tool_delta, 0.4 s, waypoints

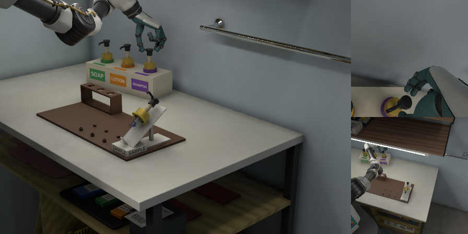R -90 498 2017, 0 100 0, 94 0 34, 36, tips 15 21 124, 24 72 125, 6 73 125, -10 40 66, -22 39 60. Base. Camera 1469, 0 35 94, 100 0 0

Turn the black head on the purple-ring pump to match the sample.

R501500500500500498477t500510500i500490500m500489500l500500500 B500500500
